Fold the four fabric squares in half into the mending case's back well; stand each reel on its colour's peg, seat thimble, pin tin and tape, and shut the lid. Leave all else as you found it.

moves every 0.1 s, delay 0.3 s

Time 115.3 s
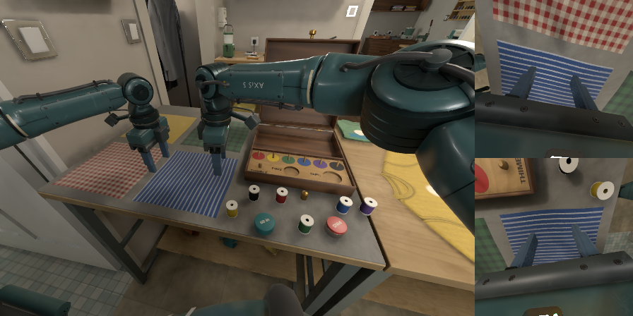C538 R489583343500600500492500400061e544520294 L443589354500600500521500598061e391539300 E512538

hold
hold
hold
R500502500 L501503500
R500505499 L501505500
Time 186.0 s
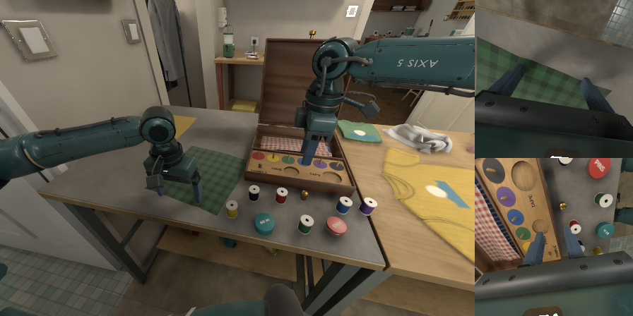C538 R543573338500600500479500402034e594512282 L462599330501600501402501521100e392550301 E512538

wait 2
L499500499
L499498500
L500495500500501501500
R499500500 L500493501
L500493501500502500500
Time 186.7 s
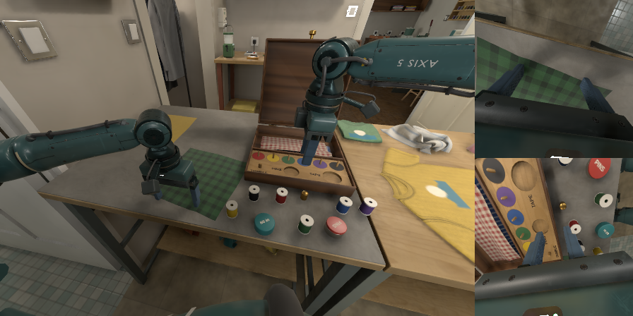C538 R543573338500600500479500402034e594512282 L461599328501600501402501521100e391550300 E512538

R498500500 L500494501
R498500500 L501494501500502500500
R498500500500501500500 L501495501500502500500
R498500500 L500495502500503500500
R497500500 L499495503500505500497
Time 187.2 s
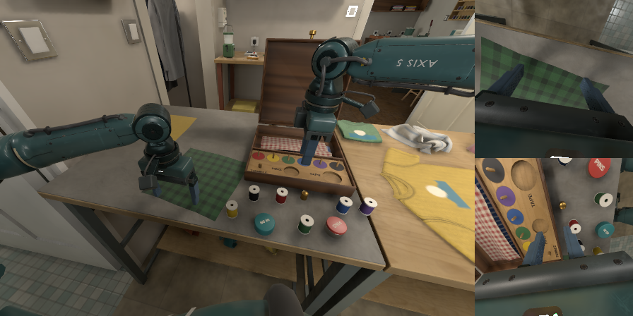C538 R542573338500600500479500402034e593512282 L461596328500600500403500523100e391549300 E512538

R496500500 L498495505500507500500
R496500500500501500500 L497495506500508500494
R495500500 L496495507500510500500
R494501500 L496496508500513500495
R492501500500501500500 L495496509500515500500
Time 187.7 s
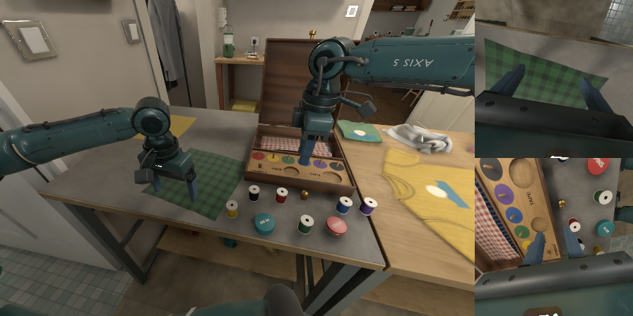C538 R541573338500600500478500402034e592512282 L461594329500600500404500529096e392548301 E512538

R490501501 L494496510500516500495
R487501501500502500500 L493496512500517500500
R485502500 L493496513500518500493e501494501
R484503500500502500500 L494496513500519500500
R482503501 L494496512500519500495
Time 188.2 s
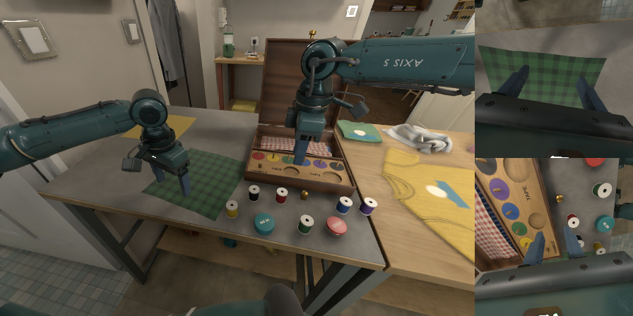C538 R537573338500600500476500403034e590512284 L458591334500600500415500552082e391548301 E512538

R481503501500502500500 L494497512500519501500
R480504501500502500500 L494498513500519501495
R479505501500502500500 L495499512500518500500
R479505501500502500500 L496499511500517500496
R479504501500502500500 L496500511500516500500
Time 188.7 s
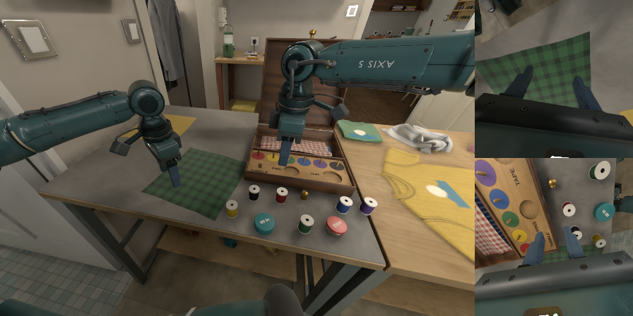C538 R528574338500600500473500404034e583512287 L455589340500600500437500578070e392546301 E512538

R479505501500502501500 L497500510500515500496
R480505501500502501500 L497501509500514500500
R481505501500502500500 L498500509500514500496
R483505502 L498500509500514500500
R484506501500501500500 L498501509500514500496
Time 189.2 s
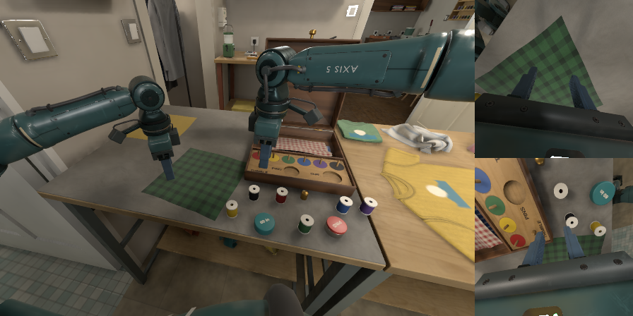C538 R517576339500600500469500405034e575513290 L453589346500600500464500593057e393546302 E512538

R485507501500501500500 L498501509500514500500
R486508501500501500500 L498501509500513500497
R486508502500501500500 L498502508500512500500
R487509502500501500500 L499502508500512500497
R488510502500501500500 L499502507500512500500
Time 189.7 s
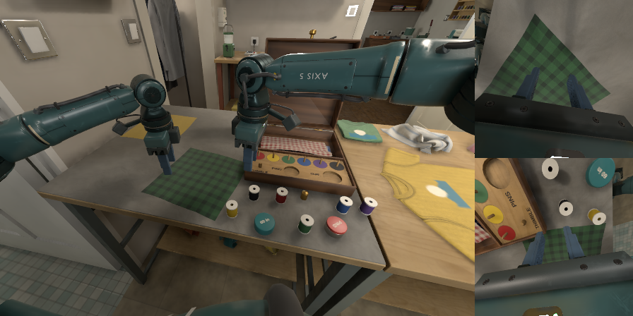C538 R508579339500600500467500406034e567515293 L452589351500600500490500599049e394546304 E512538

R488511501500501500500 L499502507500511500497
R489511501500502500500 L499502507500511500500
R489511501 L499502507500510500497
R490510502 L499502506500510500500
R490510501 L500503506500509500500
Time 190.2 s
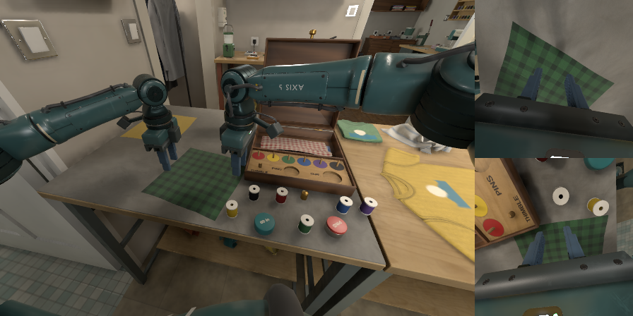C538 R501584340500600500465500406034e560518294 L451590355500600500512500599040e396547305 E512538

R491509501500501500500 L500503506501508500500e502496502
R492509501 L500502505501508500497e501496501
R493509501 L499501504500507500500
R494508501 L500502504500506500500
hold
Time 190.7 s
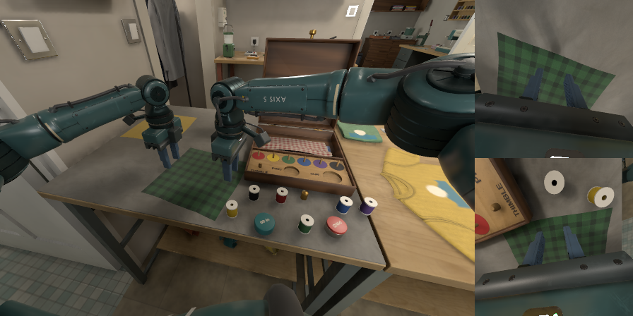C538 R496590341500600500463500407034e555522295 L451591358500600500529500596037e398547306 E512538

R499501500 L500500501500501500500
L500500500
hold
L500501500
R500503501 L500503500
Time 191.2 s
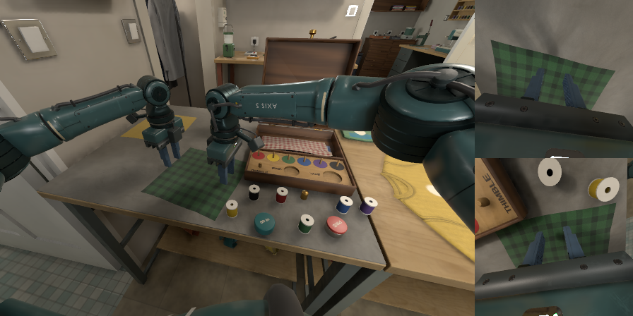C538 R493593341500600500463500407034e552524296 L451592360500600500537500593034e398546307 E512538

R499506501 L500506501
R498509502 L500509501
R498510502 L501509501
R498510502 L501509501
R499508501 L500509500
R500507500 L500508500
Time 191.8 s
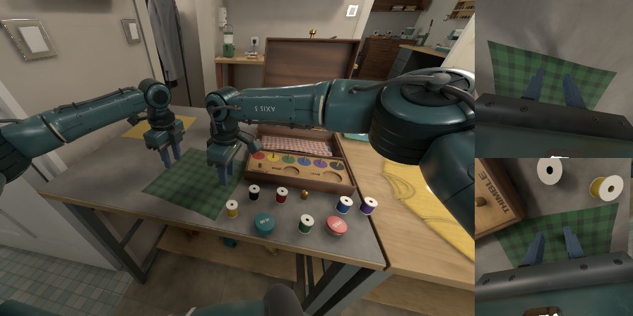C538 R493595342500600500463500407034e552525296 L451594360500600500537500593034e398547307 E512538

R500506500 L500506500
R500505500 L500504500
R500504500 L500504500
R500503500
R500502500 L500502500
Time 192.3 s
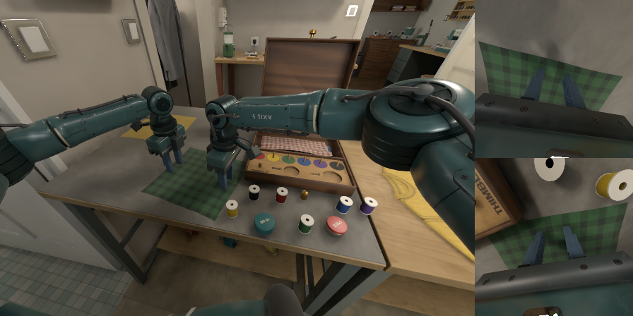C538 R492599342500600500463500407034e551528297 L451598360500600500537500593034e398549307 E512538

hold
hold
R500501500500501500495 L500502500500500500495
hold
L500502500500500500495
R500501500
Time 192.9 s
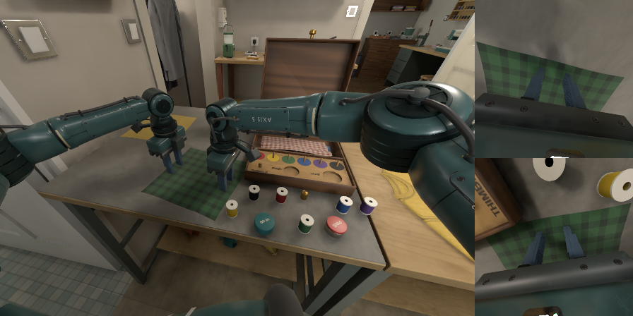C538 R492600342500600500463500407034e551528297 L451599361500600500537500593034e398549307 E512538

R500501500500499500495 L500502500499500500495
hold
hold
hold
R500501500499500500495 L499502499500500500495
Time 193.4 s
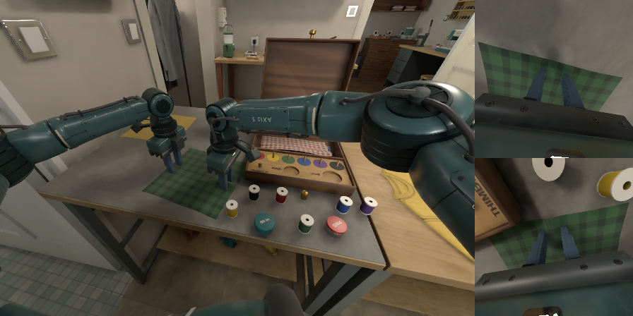C538 R492600342500600500462500407026e551528297 L451599361500600500537500593030e398549307 E512538

hold
hold
hold
R500501500500500500496 L499502500500500501495
hold
